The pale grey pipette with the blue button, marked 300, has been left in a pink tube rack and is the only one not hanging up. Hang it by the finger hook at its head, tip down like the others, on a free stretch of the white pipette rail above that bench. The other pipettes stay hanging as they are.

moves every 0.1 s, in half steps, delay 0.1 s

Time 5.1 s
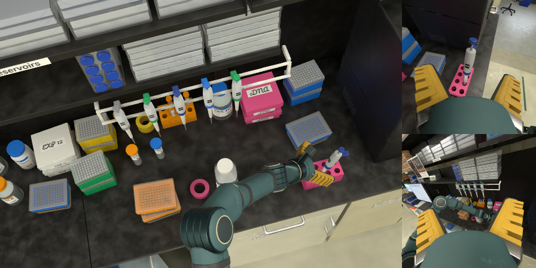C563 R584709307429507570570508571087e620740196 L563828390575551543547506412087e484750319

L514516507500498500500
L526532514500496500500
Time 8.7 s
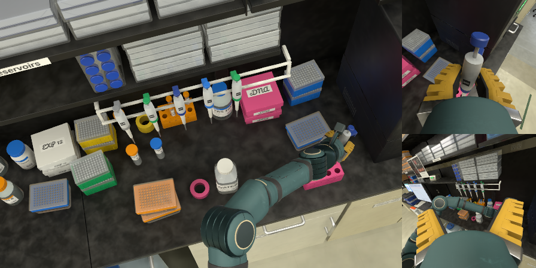C563 R583709308429507570570508571087e620740196 L576810398552559561573506432023e496744316

L476452502493462506500
L470454504495462503500
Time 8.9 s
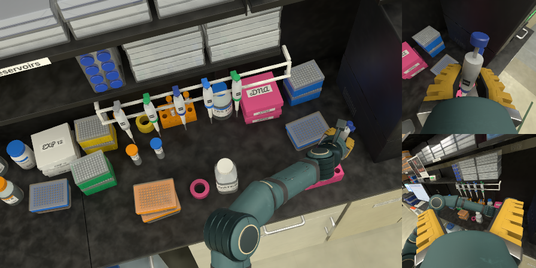C563 R584709307429507570570508571087e620740196 L575804398542562566581507442023e498740313

L469456502498462501500
L469454500502460499500
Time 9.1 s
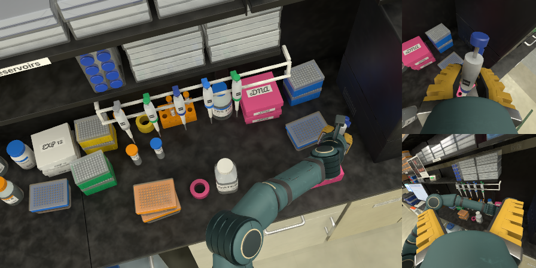C563 R584709308429507570570508571087e620740196 L571799398531564570589507454023e499736310

L469456500504460499500
L468460502506462498500
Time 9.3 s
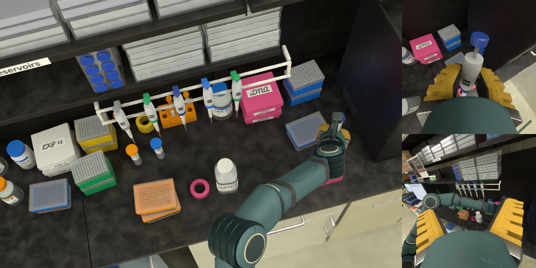C563 R584709308429507570570508571087e620740196 L568794398521564574594507468023e501733308

L464462503508464498500
L464462503512462497500
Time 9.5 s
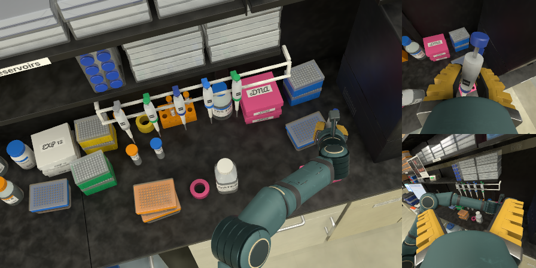C563 R584709307429507570570508571087e620740196 L564790399511562578598506482023e502731305

L466466503514464498500
L466466503516464498500
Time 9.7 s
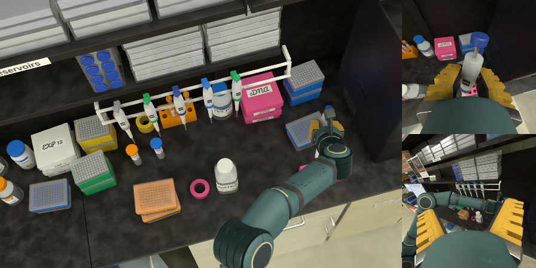C563 R584709308429507570570508571087e620740196 L560786399500559581600505496023e504729303

L466468503516466500500
L466468505519466501500
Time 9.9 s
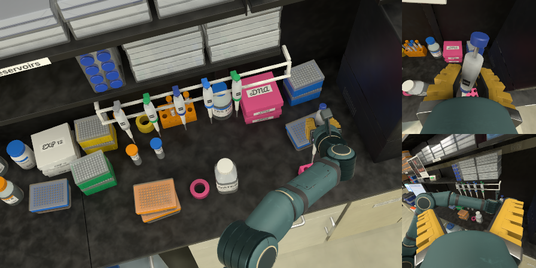C563 R584709307429507570570508571087e620740196 L557782399490554584599504509023e506727302

L464470505519466503500
L464472505519466503500
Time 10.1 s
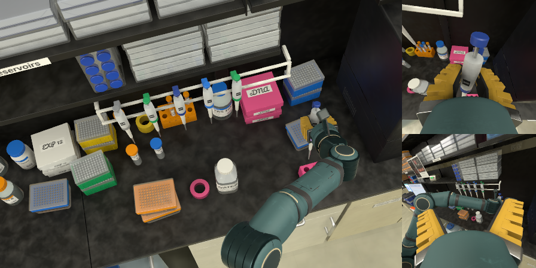C563 R584709307429507570570508571087e620740196 L553779400479548585598504522023e508727301

L466474505519466503500
L462470506522468505500
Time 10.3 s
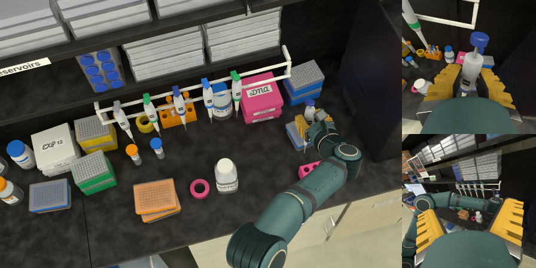C563 R584709307429507570570508571087e620740196 L549776400468542585594503534023e510727300

L449462511516476504500
L434452517509484504500
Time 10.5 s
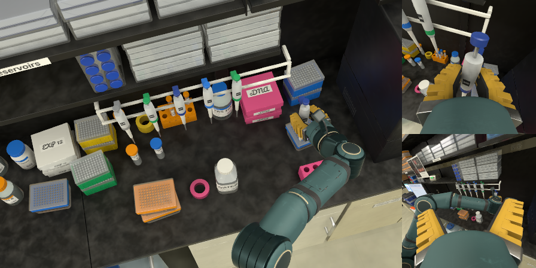C563 R584709308429507570570508571087e620740196 L545773401457535583589501546023e513728301

L428452525
L439458529502498501500
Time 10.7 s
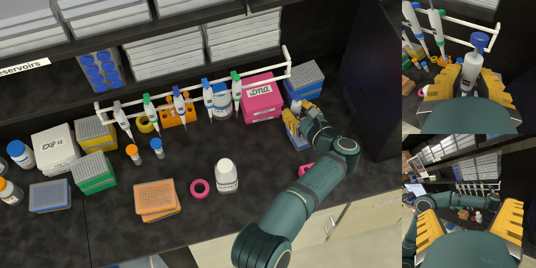C563 R584709308429507570570509571087e620740196 L538768403451531582586500551023e511727300

L458470530
L474480528
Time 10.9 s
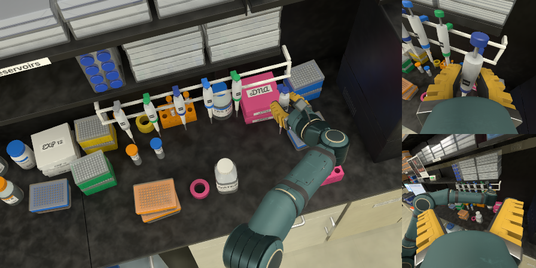C563 R584709307429507570570508571087e620740196 L531763406450530581585500552023e507726300

L488490518
L496494509
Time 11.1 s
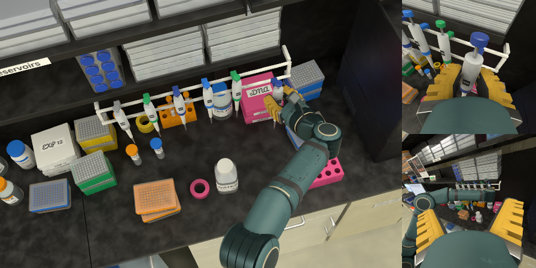C563 R584709307429507570570508571087e620740196 L528761409450530581585500552023e506727301

hold
L500500500
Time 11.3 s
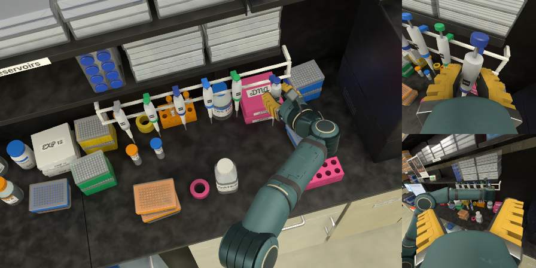C563 R584709308429507570570508571087e620740196 L527760410450530582585500552023e506727301

hold
hold
L492502525500498500500
